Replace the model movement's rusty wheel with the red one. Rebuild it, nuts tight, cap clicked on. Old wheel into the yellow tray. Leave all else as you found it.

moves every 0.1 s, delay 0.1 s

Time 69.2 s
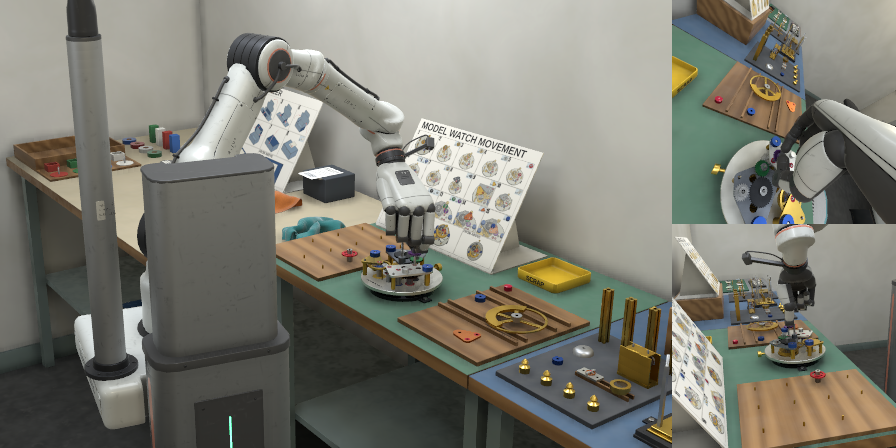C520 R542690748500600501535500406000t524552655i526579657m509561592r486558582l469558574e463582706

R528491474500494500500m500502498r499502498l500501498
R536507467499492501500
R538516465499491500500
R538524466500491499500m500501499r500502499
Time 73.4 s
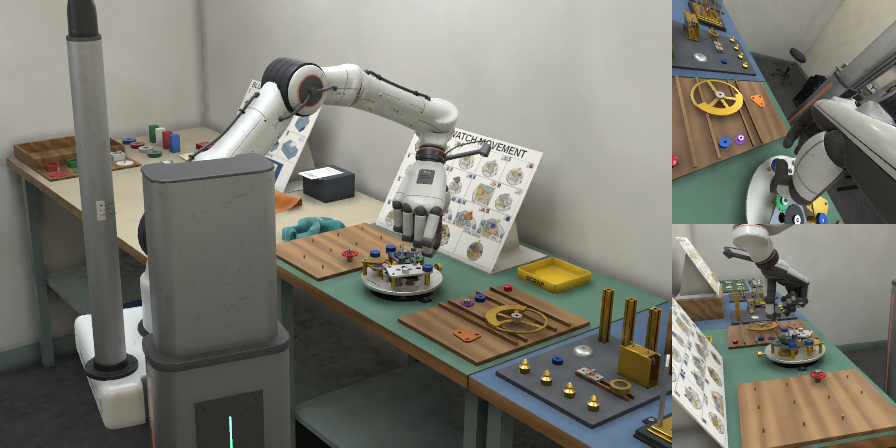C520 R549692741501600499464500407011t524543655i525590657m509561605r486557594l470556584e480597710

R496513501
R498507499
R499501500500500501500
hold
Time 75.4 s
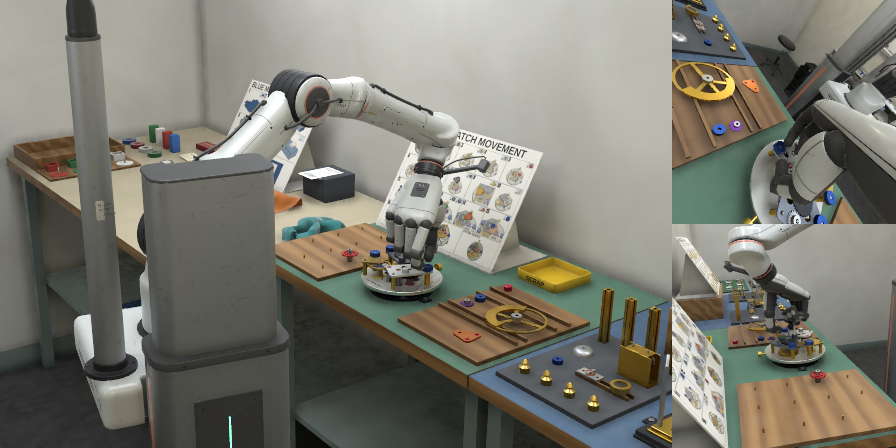C520 R547701745500600500459500409013t524543655i524595658m509562606r486557594l470556584e482602714

Ri501493497
Ri501492497
R509500498i501491497
R521500495i501491496
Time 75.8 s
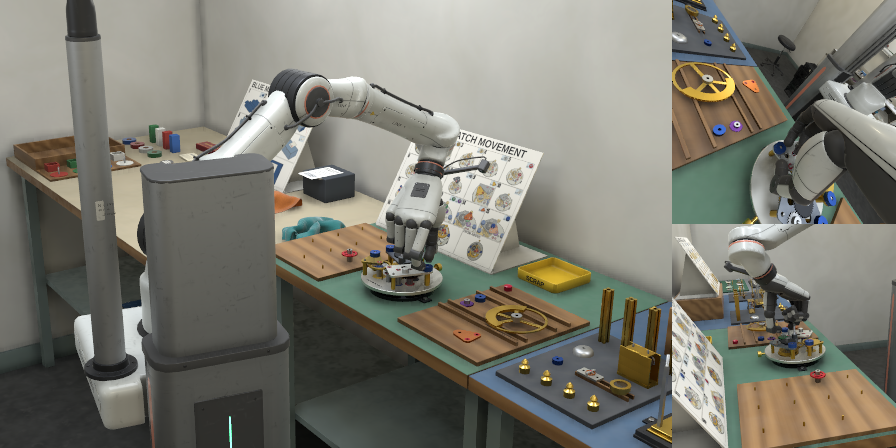C520 R548701744500600500459500409014t524543655i524595658m509562606r486557594l470556584e483602713

R519500486i502489496
R502502476i502486495
R486500479i500497500
R480497493i499504502
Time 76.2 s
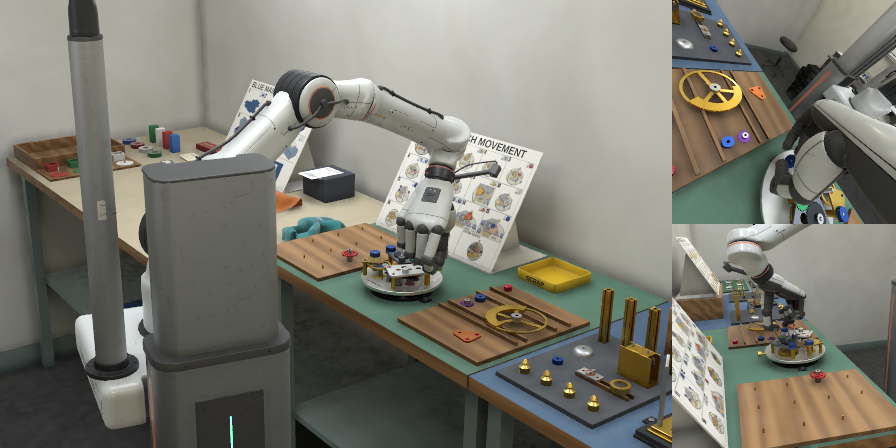C520 R551701736500600501459501409009t524543655i526585654m509561605r486557594l470556584e483599709

R479498505i499505502
R475500509
R481501517t492504498
R497502526499500501500t491509496
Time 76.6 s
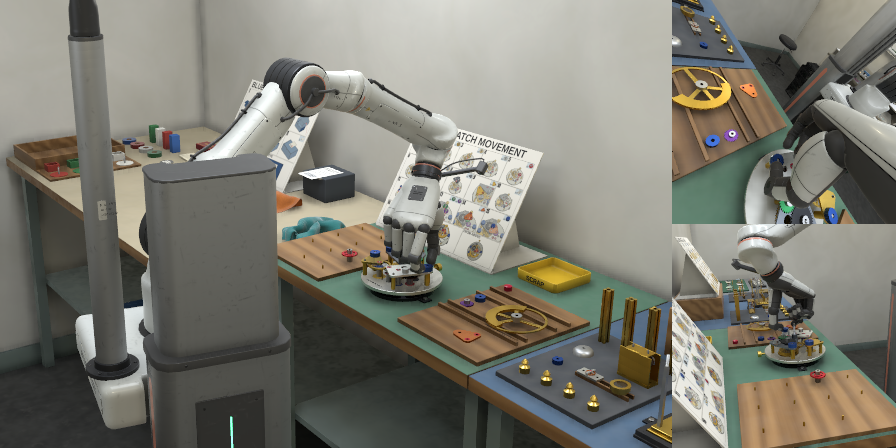C520 R543701741501600501459501409013t525541655i525589656m509562606r486557594l470556584e479596711

R513501521t498503498
R518500505t501500500
R520500493t502499501
R526501489
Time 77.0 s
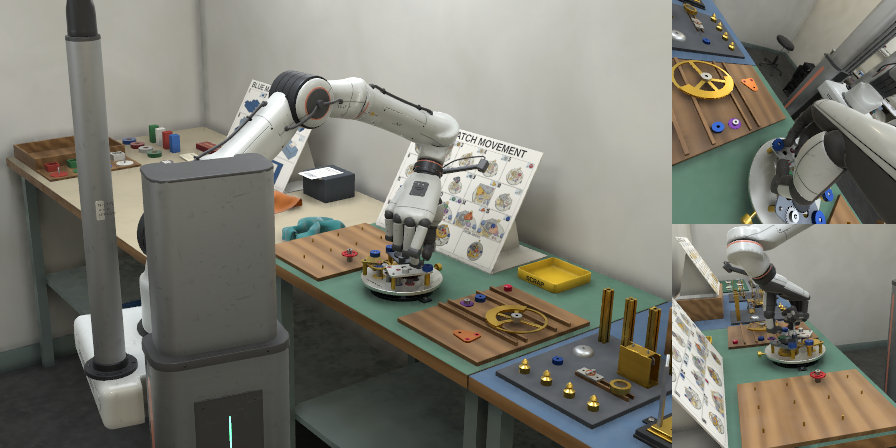C520 R548700745500600499458499409015t524544654i523598658m509562606r486557594l470556584e483603714

R517502484i501491498
R498502475i502489497
R485498478i501497499
R480497493i500500499
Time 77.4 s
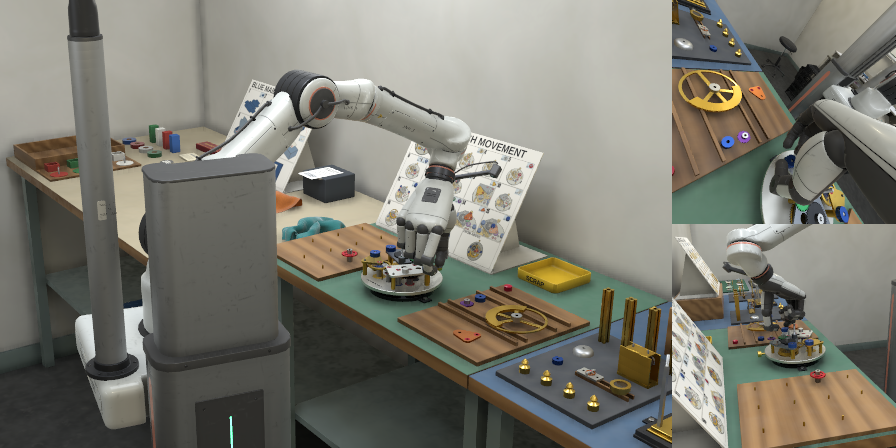C520 R550701736500600501459501409011t525543655i525589656m509561605r486557594l470556584e483599709

R479499506i500501500
R476501509t495502499
R481501517
R492502530t489504499
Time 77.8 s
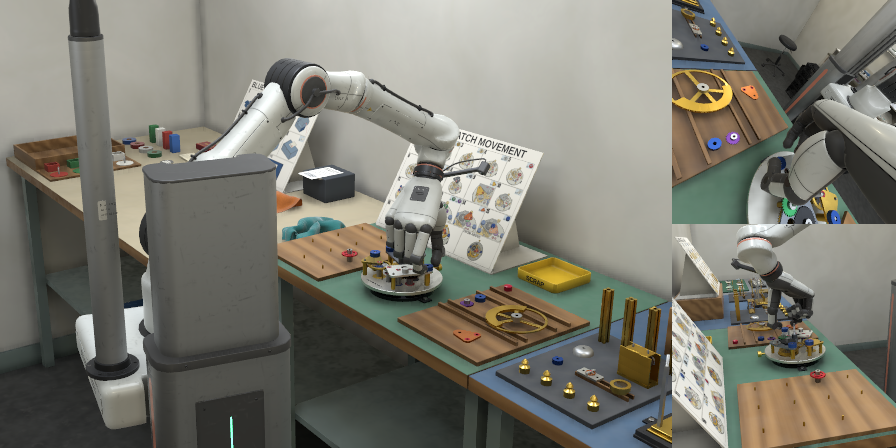C520 R544700740500600501458501409015t529539656i525590656m509562606r486557594l470556584e480596710

R509502524t491506498
R518500506t498501500
R520500493t499500500
R526501489t502499501
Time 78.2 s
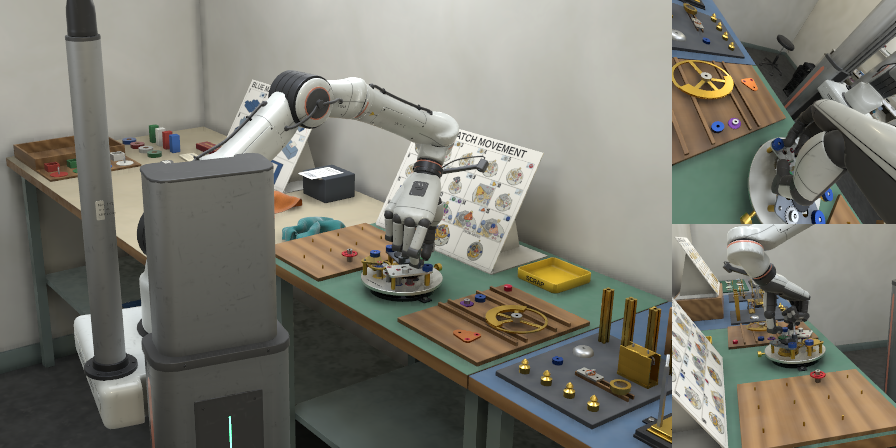C520 R548700745500600499458499409014t522544654i523597658m509562606r486557594l470556584e483603714

R519502483t502499500i501491498
R500503475i501489498
R485499479i500497500
R480497494i500501500
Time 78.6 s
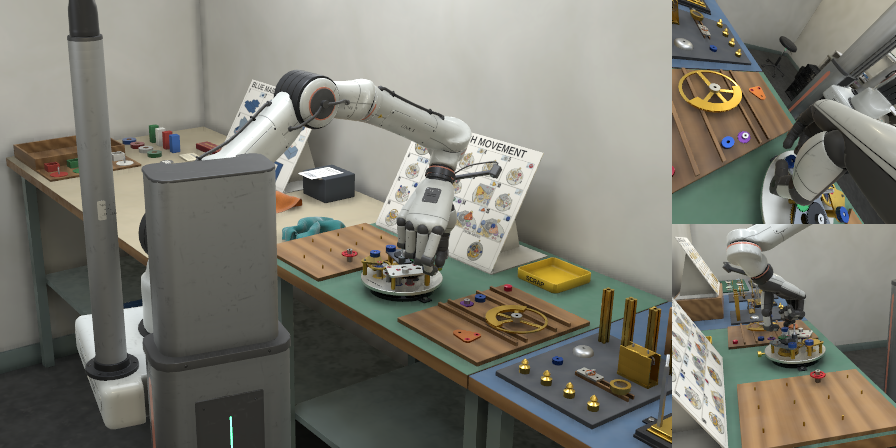C520 R550701736500600501459501409011t524543654i525589656m509561605r486557594l470556584e483599709

R479498506i500501500
R476500509
R481501517t492504499
R494502528t488509498
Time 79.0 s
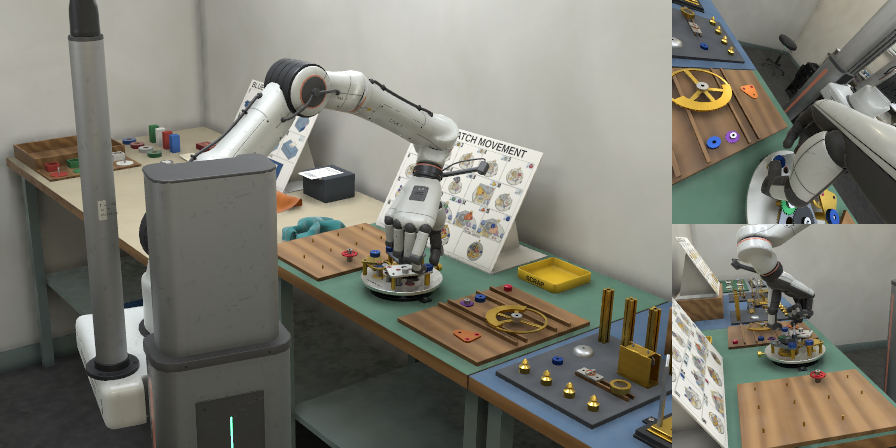C520 R544701740500600501459501409014t527540655i525590657m509562606r486557594l470556584e479596710

R512501522t495505499
R519500506t499500500
R520500493
R526500489t502499500
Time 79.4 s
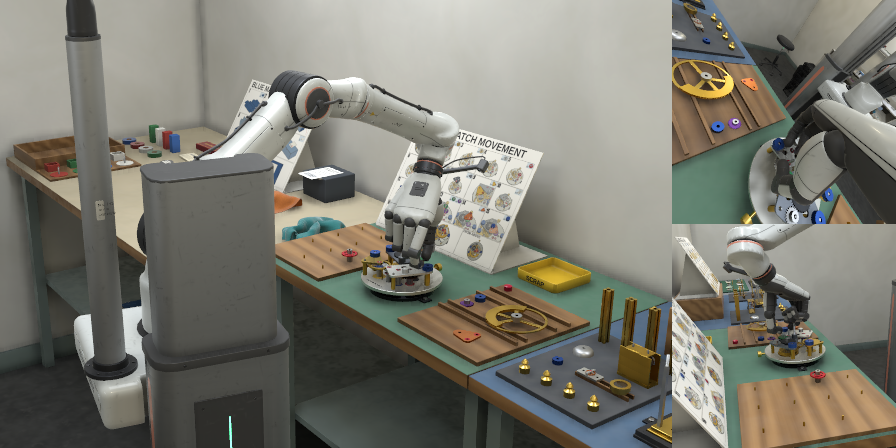C520 R548700745500600499458499409014t523544654i523597659m509562606r486557594l470556584e483603714

R517502484i501491497
R499502475i502489497
R485499478i500497499
R481497494i500500501
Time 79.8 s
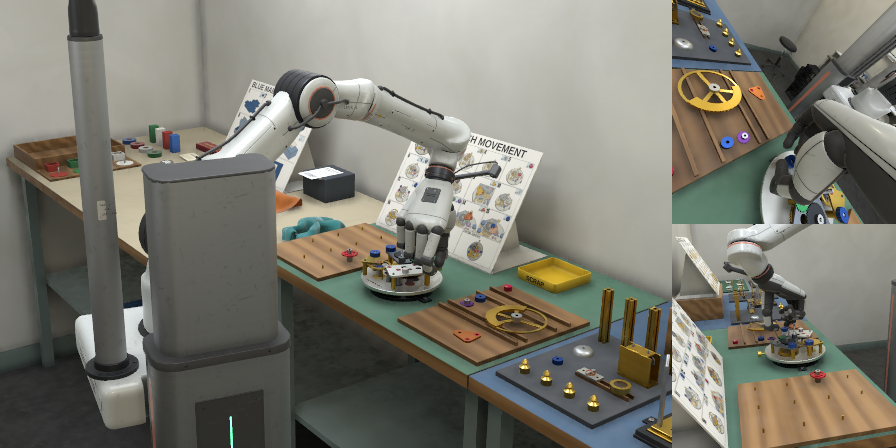C520 R550701736500600501459501409011t525543655i525588656m509561605r486557594l470556584e483598709

R479498507
R476501510i500501500
R481501517
R493502528t490507498
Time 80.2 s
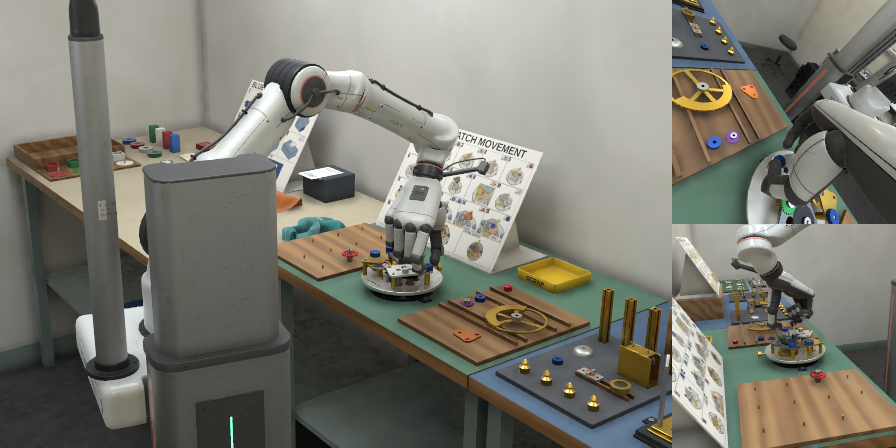C520 R544700740500600501459501409014t527540655i525590656m509562606r486557594l470556584e480596710

R512501522t495505499
R519501505t499501500
R520500493t500499500
R526501489
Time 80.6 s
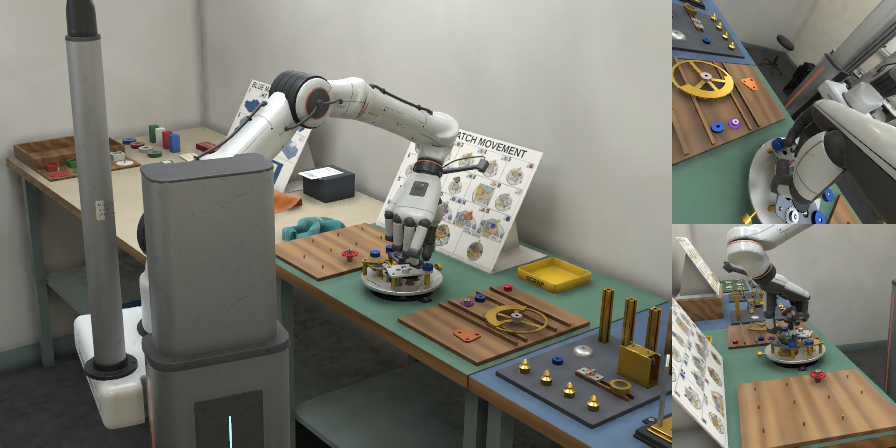C520 R548700745500600499458499409014t524544654i523597658m509562606r486557594l470556584e483603714

R517502484t501499500i502491498
R499502475i501489498
R485499479i500497499
R481497494i500501500
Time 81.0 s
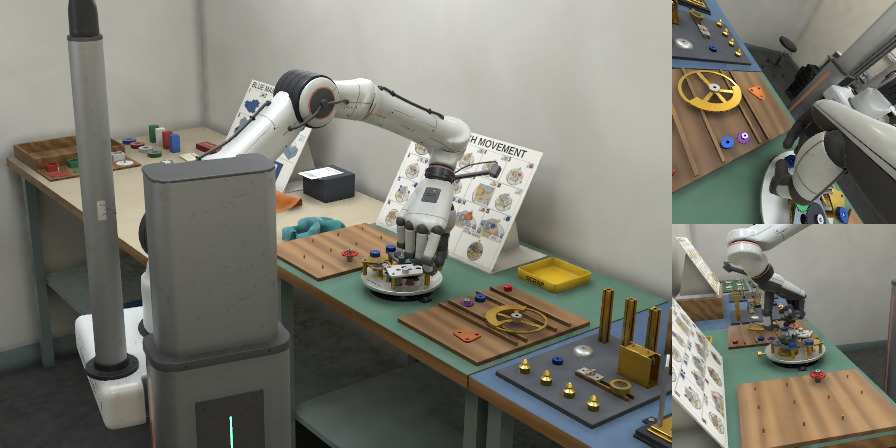C520 R550701736500600501459501409011t525543655i525588656m509561605r486557594l470556584e483599709

R479498507
R476500509t495503499
R481501517
R496502527t491509497
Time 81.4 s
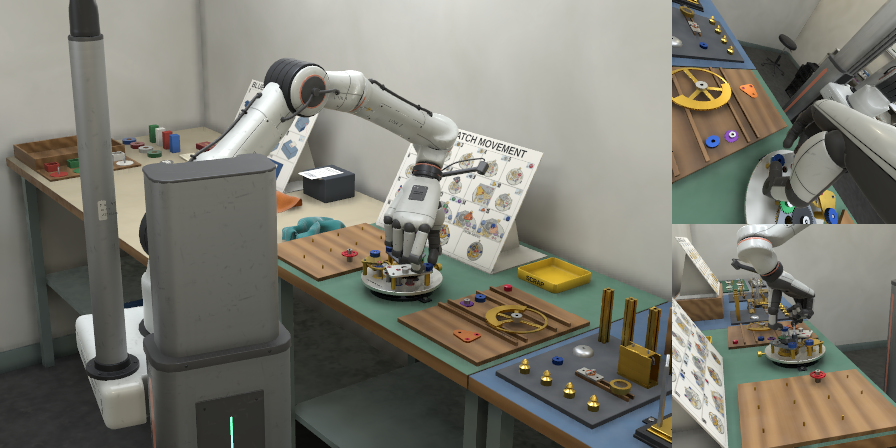C520 R543700740500600501459501409014t525541655i525590656m509562606r486557594l470556584e479596710

R513501522t497504499
R519501505t500501500
R515500495t501499501
hold
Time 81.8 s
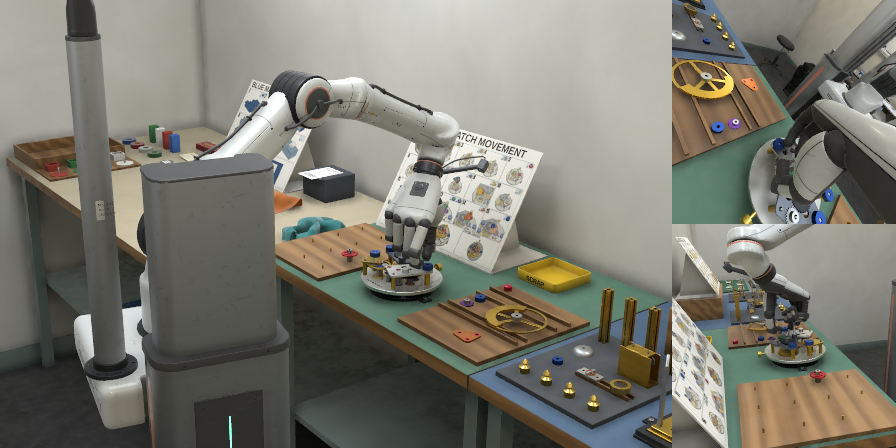C520 R548700745500600500458499409014t524544654i524597658m509562606r486557594l470556584e483603714

Ri501492498
Ri501490498
Ri502488498
Ri502487497
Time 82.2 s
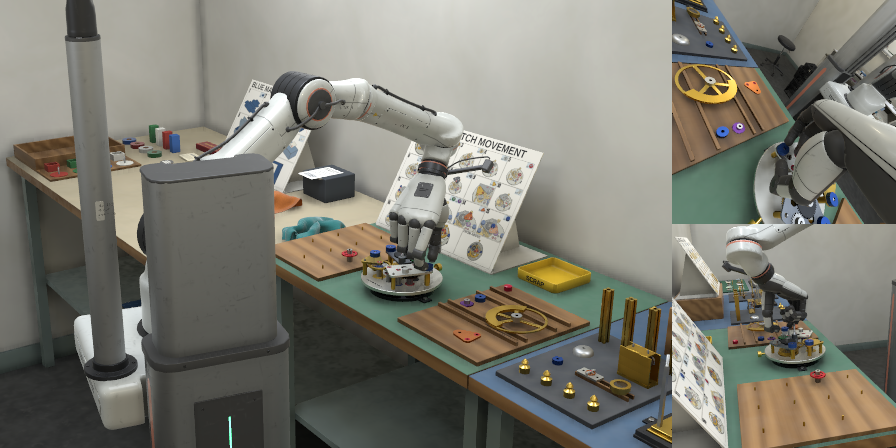C520 R549701744500600500458500409015t524543655i523597658m509562606r486557594l470556584e483603713

R506501501i502486497
R514501498i502485496
R515502492i503484496
R502502481i503483494
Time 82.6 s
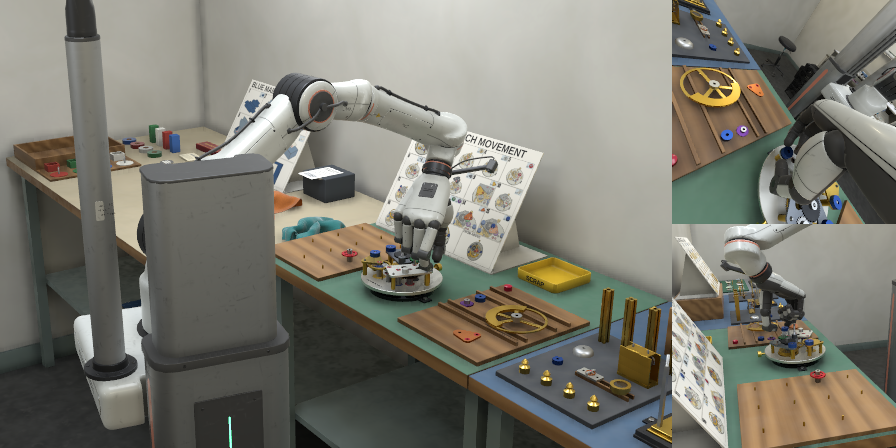C520 R553701742500600500459500409010t524543655i525588657m509561605r486557594l470556584e485604713

R488500477
R482497488i499505501
R480498503i498509503
R477500509i498509503
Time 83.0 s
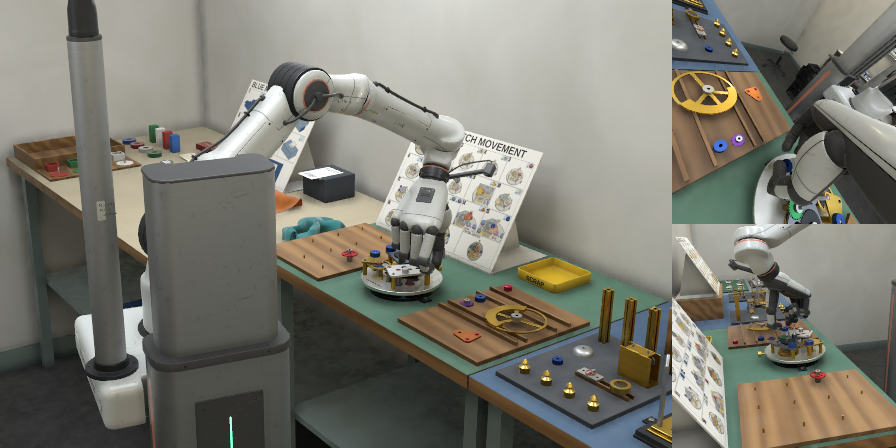C520 R548701737501600501459501409012t531540656i526585655m509562606r486557594l470556584e481597709

R479501514t492504498
R492502523t492509497
R509501524t497506498
R518500511t500501500
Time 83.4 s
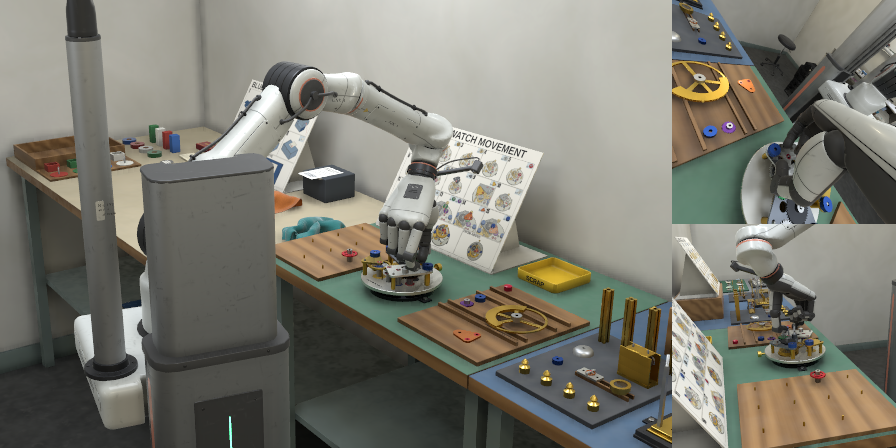C520 R545701745500600500459500409010t523544654i525590656m509562606r486557594l470556584e481601714

R520500496t501499500
R524499490t502498501
R520501487i501491498
R503501479i502489497
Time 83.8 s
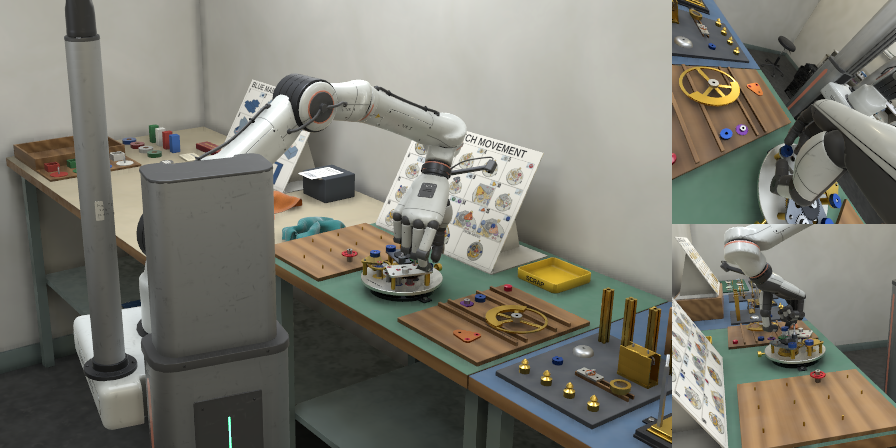C520 R553701742500600500459500409013t524543655i524593657m509562606r486557594l470556584e485604713

R488499476
R481497488i500499500
R480498503i500501500
R477500509t496503499
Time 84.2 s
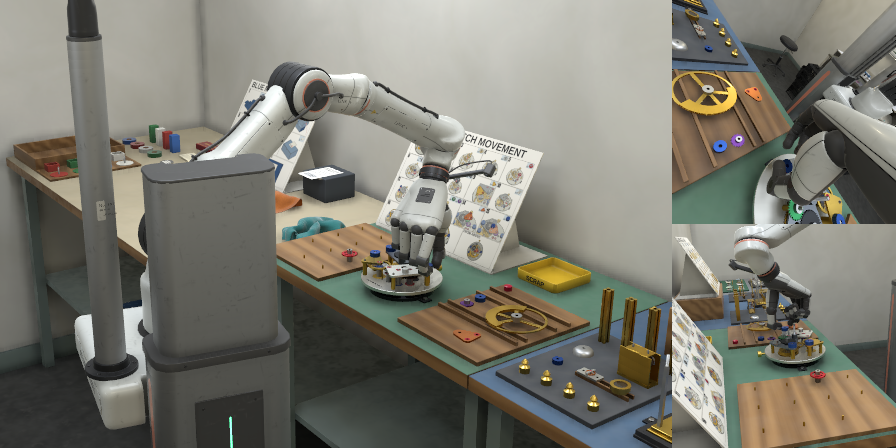C520 R548701737501600501459501409015t531539656i525589656m509561605r486557594l470556584e481597709

R479501514t492505498
R493501523t492510496
R510500524t497506498
R518500510t501501500
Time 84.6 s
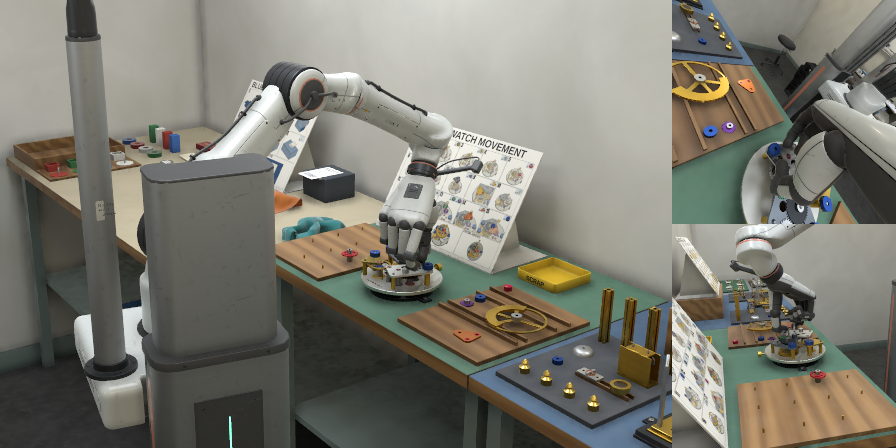C520 R545701745500600500459500409010t522545654i525590656m509562606r486557594l470556584e481601714

R519501496t502499501
R524500490
R520501487i501491498
R503501479i501489497
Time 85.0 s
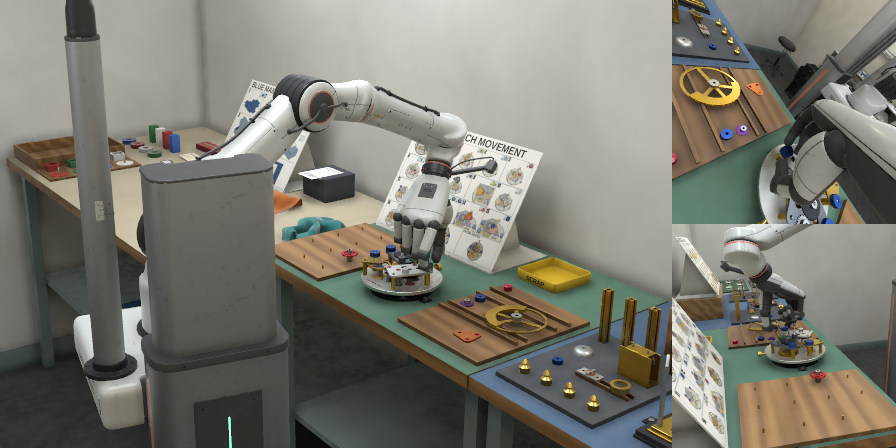C520 R553701742500600500459500409012t524544655i525592657m509562606r486557594l470556584e485604713

R487499476i500496499
R481497489i500500501
R480498504i500501500
R477500509i500501500
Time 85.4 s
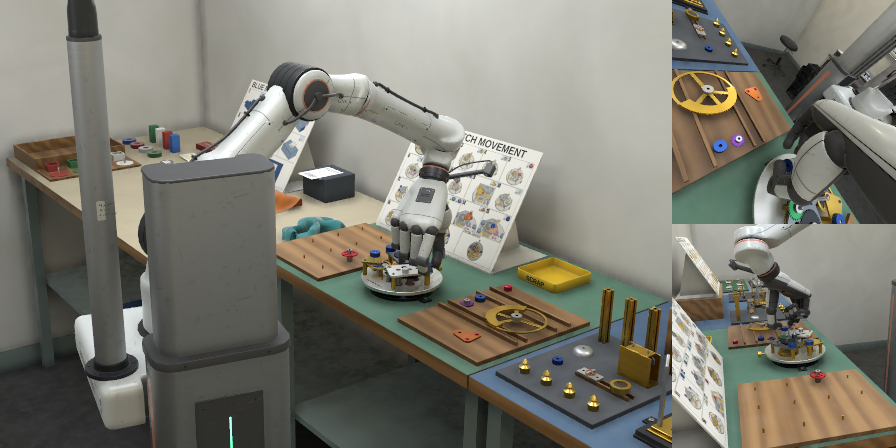C520 R548701737501600501459501409015t530539656i525589657m509561605r486557594l470556584e481597709

R479501512t493505498
R495501521t496509497
R511500524t499504499
R518500511t501500500
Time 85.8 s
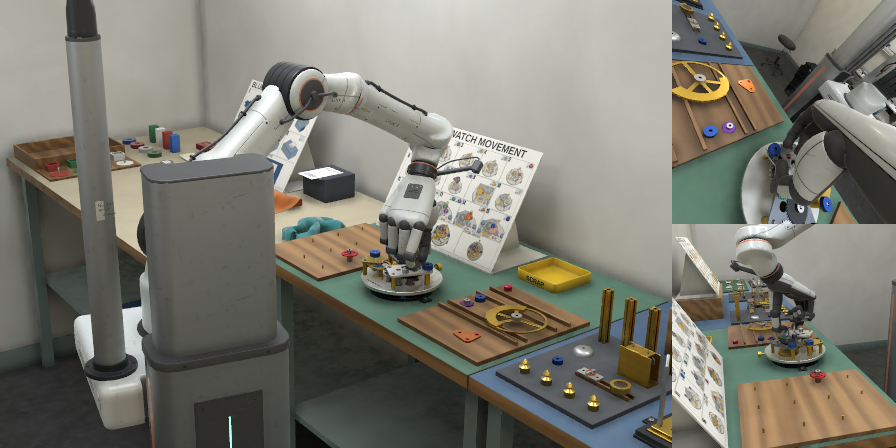C520 R545701745500600500459500409010t523544654i525590656m509562606r486557594l470556584e481601714

R519500496
R524499490
R521501487i501491498
R503501479i502489497
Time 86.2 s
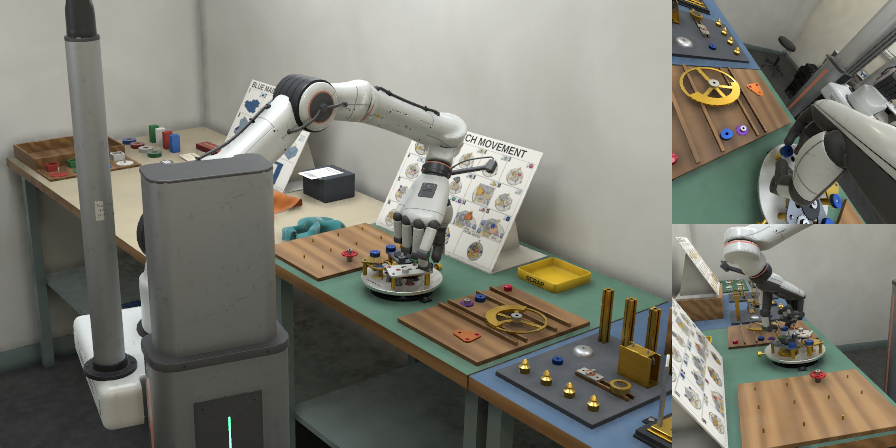C520 R553701742500600500459500409012t524543654i524592657m509562606r486557594l470556584e485605713

R487499476i500496499
R481497488i500500499
R480498503i500501500
R477500509
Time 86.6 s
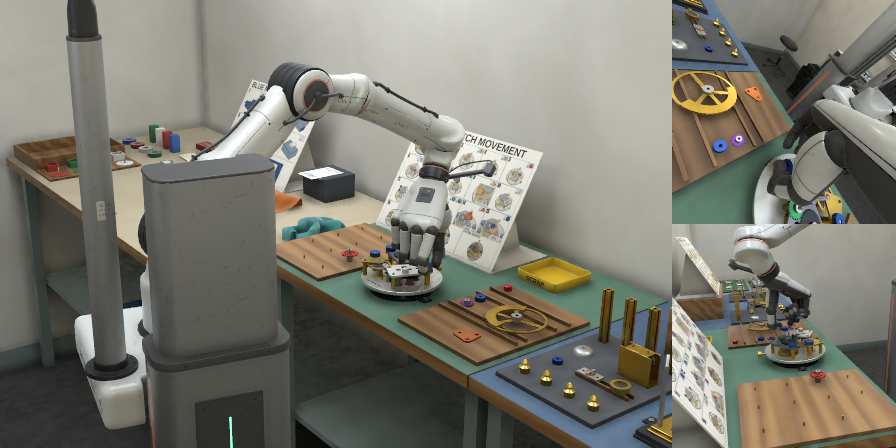C520 R548701737501600501459501409015t530539656i525589656m509562605r486557594l470556584e481597709

R481501509t493505499i500501501
R501500507t495509498
R516499505500496500500t498506498
R513497501500488501500t499504499
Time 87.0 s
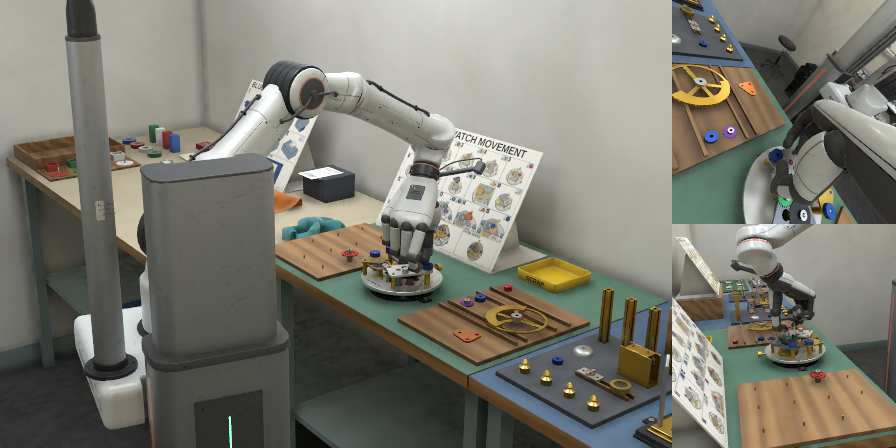C520 R547701741500600500461500408010t523545654i525590657m509562606r486557594l470556584e481598711

R502496498500484500500t501500500
R498496499500490499500t502498501
hold
R500499500500499500500
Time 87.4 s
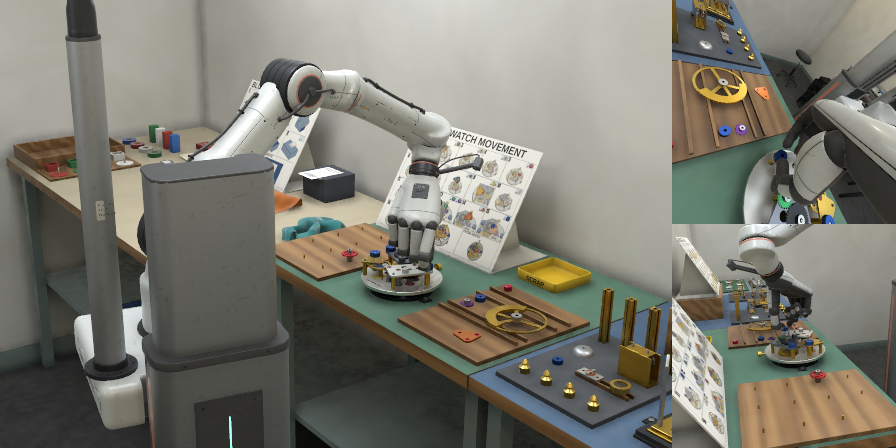C520 R548700740500600500475500403010t524544655i525590657m509562606r486557594l470556584e479596711

hold
hold
Rt500505500i500495500
hold
Rt500505500i500495500
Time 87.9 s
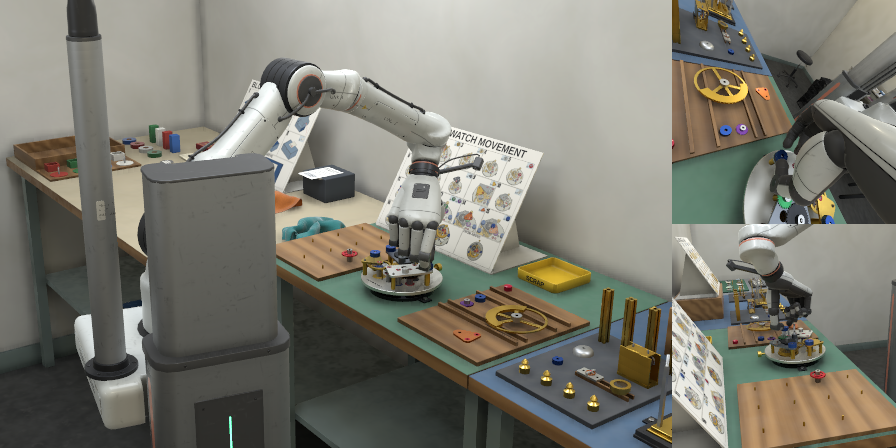C520 R548700740500600500476500403007t524546655i525588657m509562606r486557594l470556584e479596711

Rt500498500i500494500
hold
Rt500499499i500499499
Rt501502499i501498498m500500499r500500499
Rt501504499i501497498m500500496r500500496l500500497
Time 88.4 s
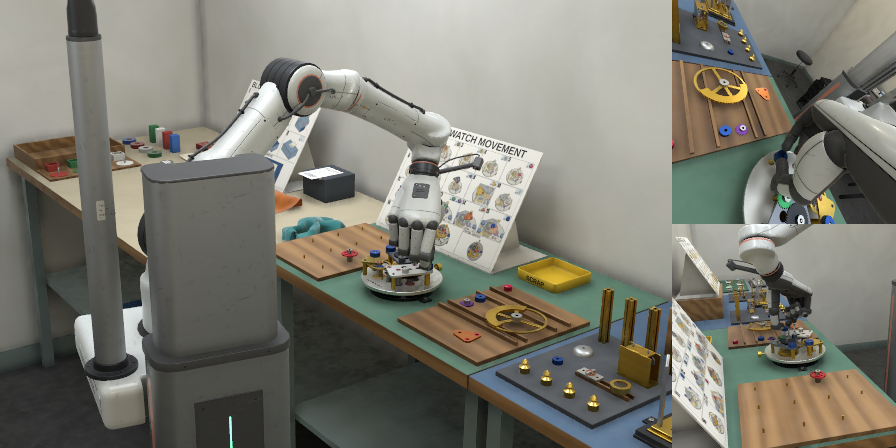C520 R548700740500600500476500403005t524546654i525583657m509561605r486557594l470556584e479596711

Rt501505499i501496498m500499495l501500496
Ri500495498m500500495r500500496l501501496
R499499500500505500500t501506498i501494497m500500495r500500496l501501496
R499500500500515500500i501493497m500500495r500500496
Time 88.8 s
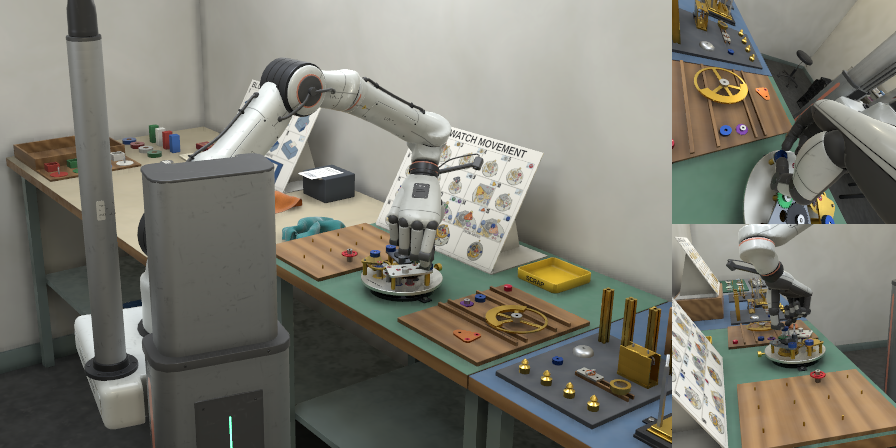C520 R548700740500600500473500404004t524547655i525584657m509561599r486557589l470556580e479596711

R499500500500524500500m500500496r500501496l501501497
R499500500500529500500t501506497m500500496r500501496l500501497
R499500500500525500500m500500496r500501496l500501497
R499500500501514500500
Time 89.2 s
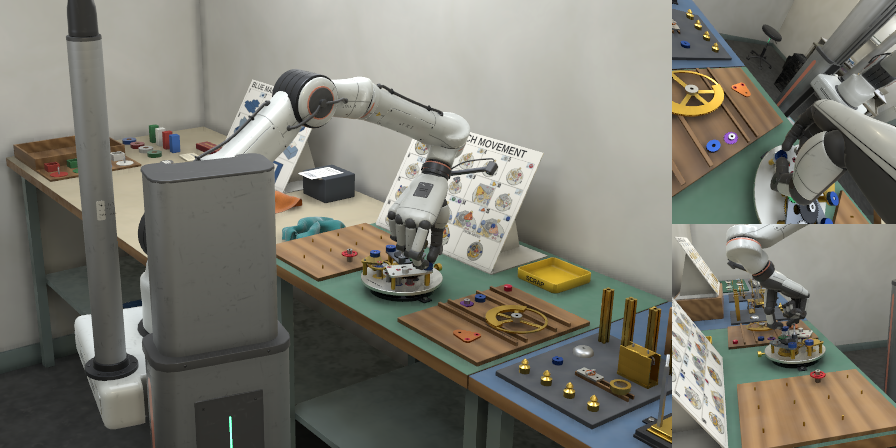C520 R548700741500600500440500420004t524547655i526583657m509561593r486558584l470558576e486603711

R499500500501499500500m500501497r499501497l500501497
R499499499500484500500
R499499499500474500500
R500499499500470500500m500502498r500502498l500501499
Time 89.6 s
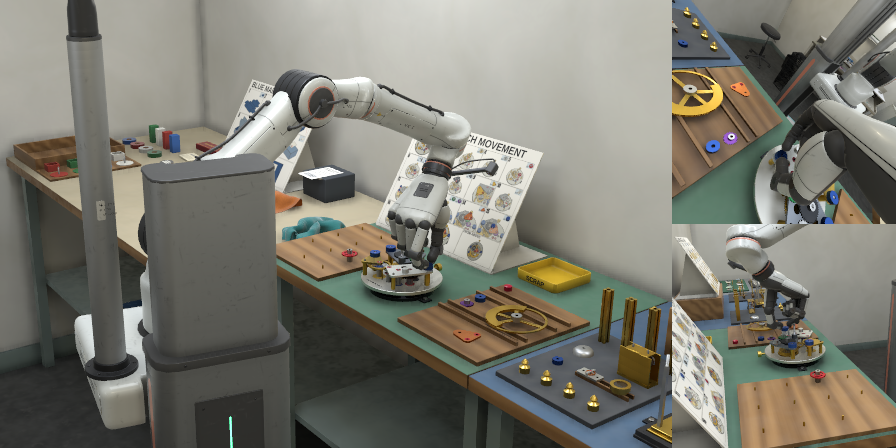C520 R548700741500600500455500411005t525547655i525583657m509562591r486559581l469559573e482600711

R500499499500470500500
R500499499500471500500
R500495499500477500500
R499487499499488499500
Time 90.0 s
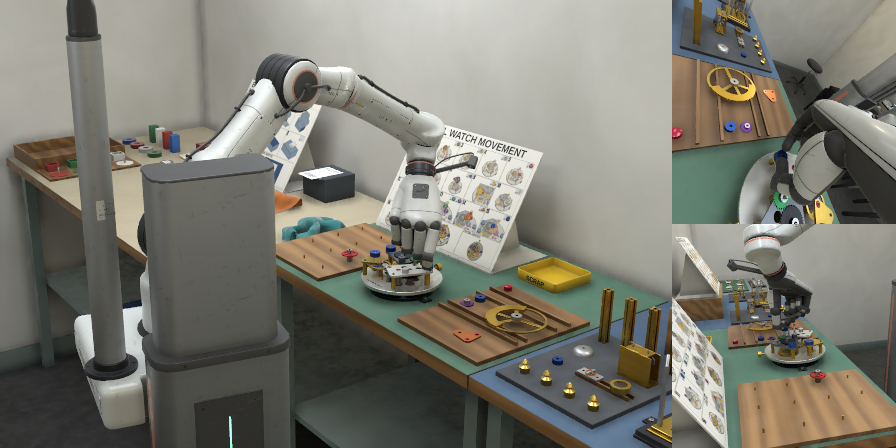C520 R548699740499600501495501400006t525547655i525583657m509564589r486560579l469560572e475592709

R501478499499496499500
R506469499500497500500
R517471497500493500500
R535489495500486500500
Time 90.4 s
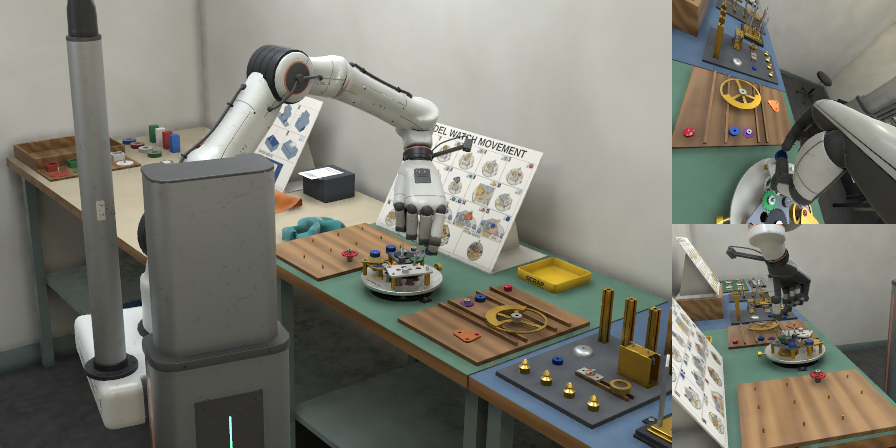C520 R552688740500600501504501400006t525547655i525583657m509564589r486560579l469560572e473589707

R548509493500480500500
R554516493500477500500
R552518493500478499500
R545522494500481498500
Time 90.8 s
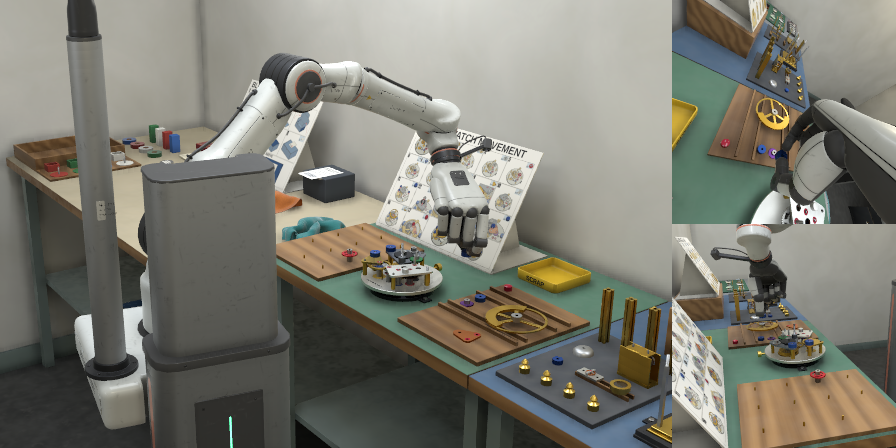C520 R574693737498600500535501406006t525547655i525583657m509564589r486560579l469560572e481595707

R535527496501485498500
R519529497501491498500
R506529499
R501528500
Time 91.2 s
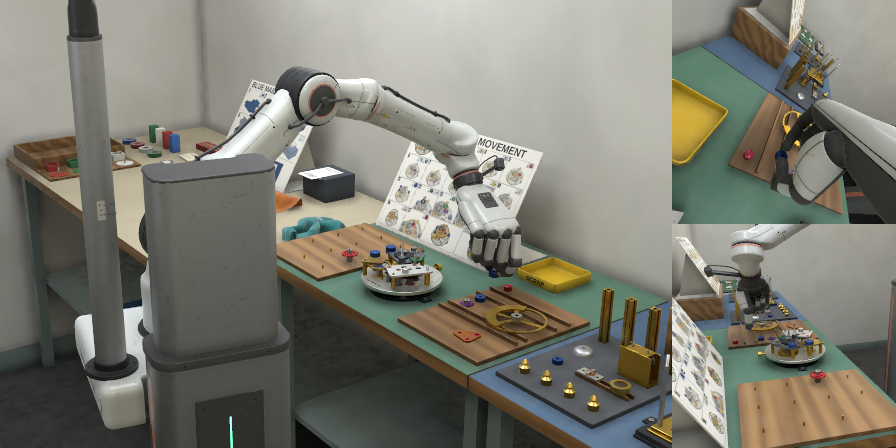C520 R584705735498600500549501413006t525547655i525583657m509564589r486560579l469560572e486600707

R499525500
R499518499
R499510499
R500503500
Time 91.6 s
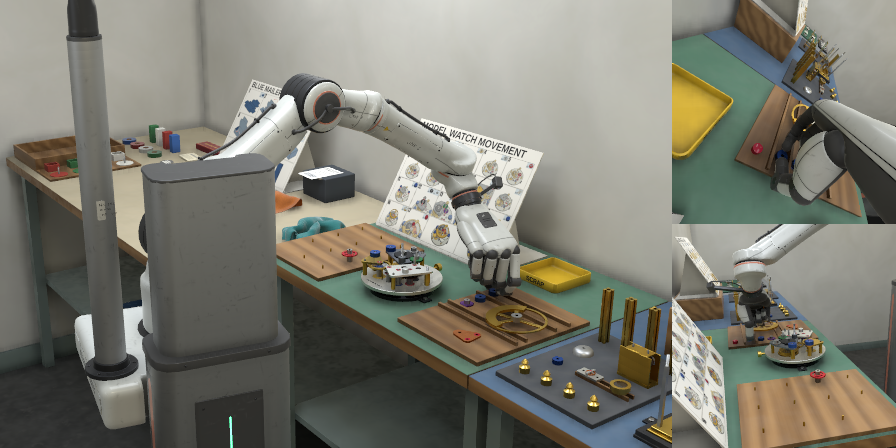C520 R584714735500600500548500413006t525547655i525583657m509564589r486560579l469560572e488603709

R499500500
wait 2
Rt500504498i501496498
Rt500501500i500499500
Rt500499500i500501500
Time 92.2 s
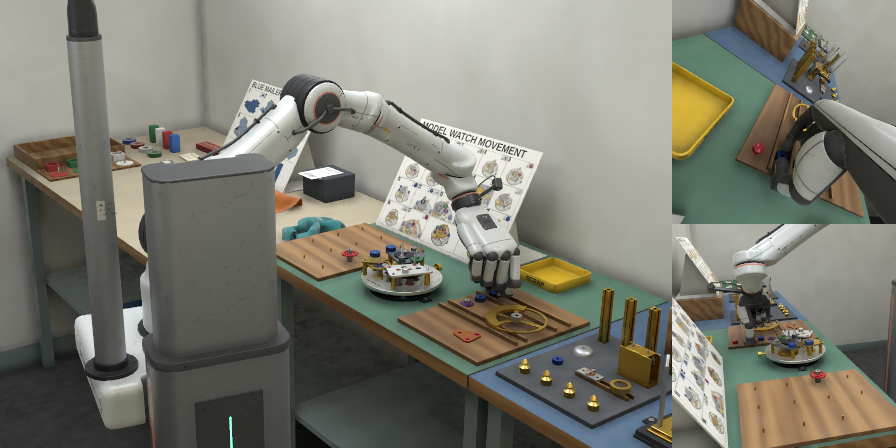C520 R584714735500600500548500412006t525546655i526583657m509564589r486560579l469560572e488603709

Rt500498500i500502500
Rt500497500i500503500
Rt500495500i499507500m500499504r500499502l500499502
Ri499507500m500499508r500496505l501497507
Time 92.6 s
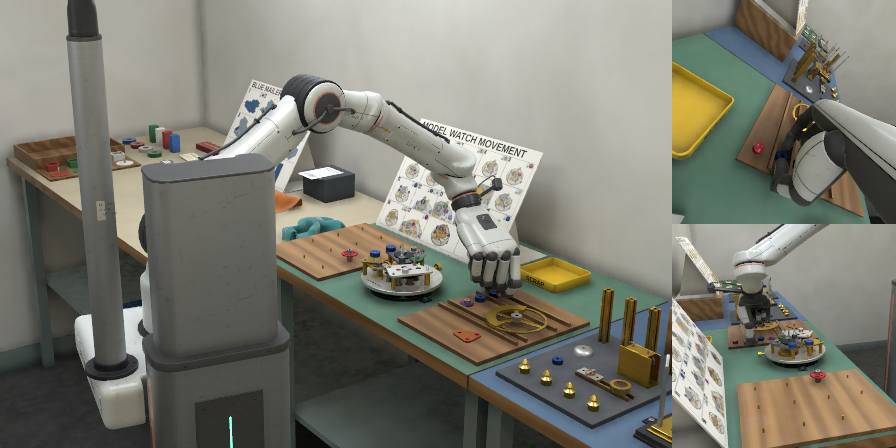C520 R584714735500600500548500412011t525543655i525587657m509564590r486560580l469559573e488603709

Rm500499508r500498509l500498504
Rm500500509r500499505l501498507
Rm500499508r500500503l501499506
Rm500499507r500500503
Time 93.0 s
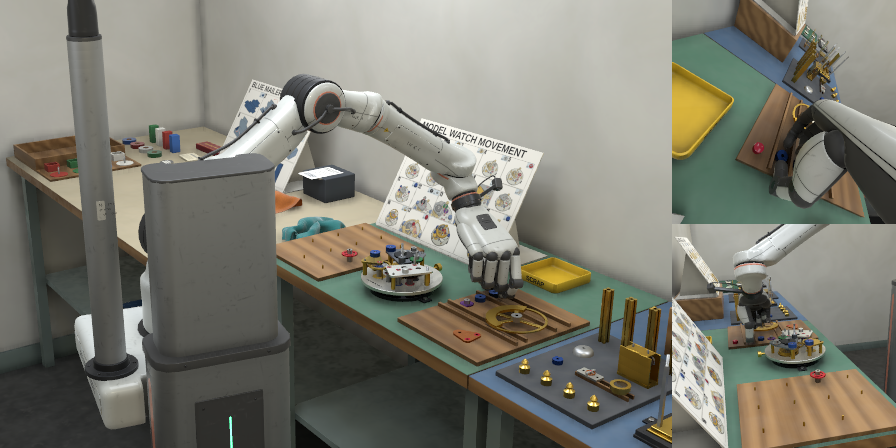C520 R584714735500600500548500412015t524541655i525592657m509562601r486558587l469556581e488603709

Rt500501500m500500503l501499503
R499496499m500500502r500500503l500500502
R499488499r500500503
R497477500500501500500r500500503l500500501
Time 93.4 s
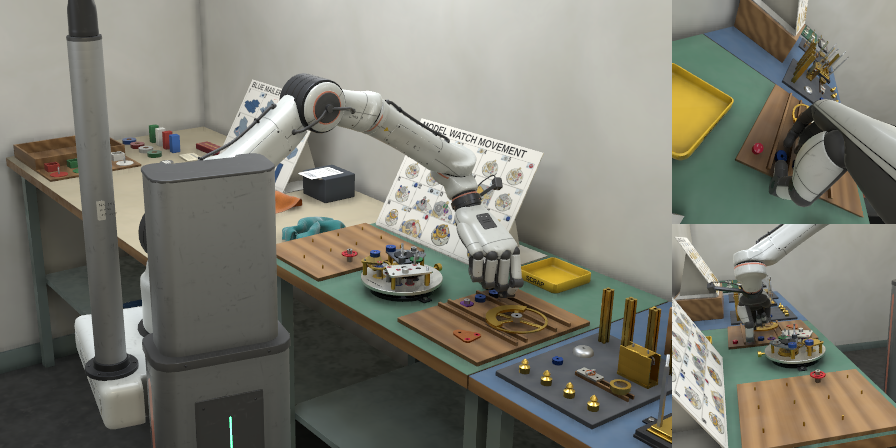C520 R584712735500600500548500412014t525541655i525592657m509562605r486557591l469556584e487602708

R492466500501504500500r500500503
R481463500501510501500
R464472500502520502500
R451482501504527502500
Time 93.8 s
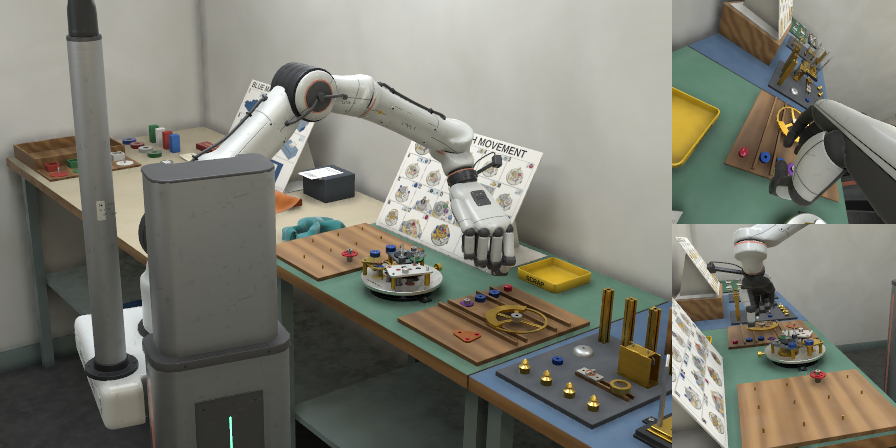C520 R576698736499600503533503406014t525542655i525592657m509562605r486557594l469556585e482596706

R446486501504530501500
R446487501504530501500
R445489501504530502500
R446491501504529502500
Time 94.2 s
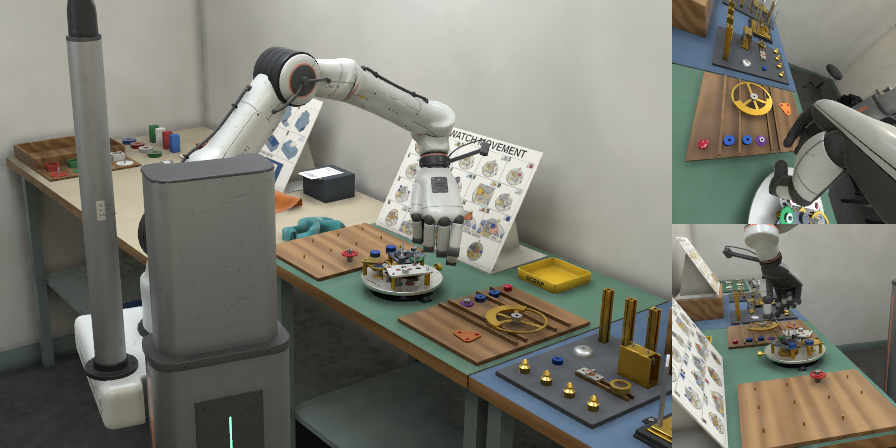C520 R553693737503599510489510401014t525542655i525592657m509562605r486557594l469556585e474588704

R450493501503527501500
R459498500503522501500
R476507500502512502500
R490512499501505502500
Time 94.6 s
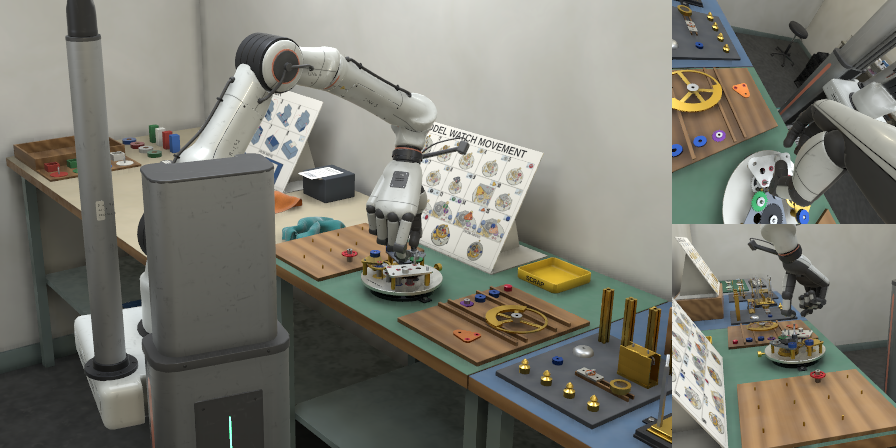C520 R537692738507599513460515410014t525542655i525592657m509562605r486557594l469556585e468582700

R497509499
hold
hold
hold
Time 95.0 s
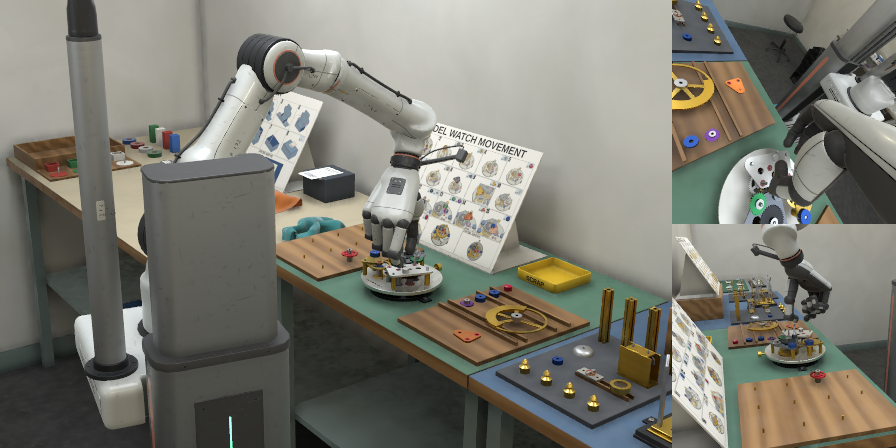C520 R536694738506599513458515410014t525542655i525592657m509562605r486557594l469556585e469583701

hold
R498505500t500503500i500496500
R498511500499500500500t500503499i500496498m500500499r500500499l501500499
R499514500t500501500i500498500m500500501r499500500l501500500
R499513500t500502499i501497499m499500500r500500499l500500499
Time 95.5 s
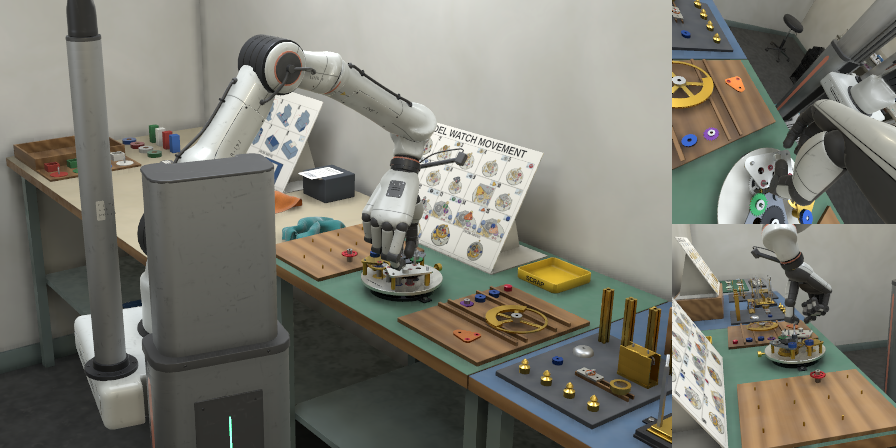C520 R536698738506599512458514410010t525544654i525589656m509562605r486557594l470556584e470584702

R499507499t500507497i501492497m500500497r500501497l500500497
Rt500499500i500499500m500501500r500500501l501500500
R499499499t500504499i500496498m500500498r500500499l501500499
Rt500497502i499504502m500500503r500500502l500500502
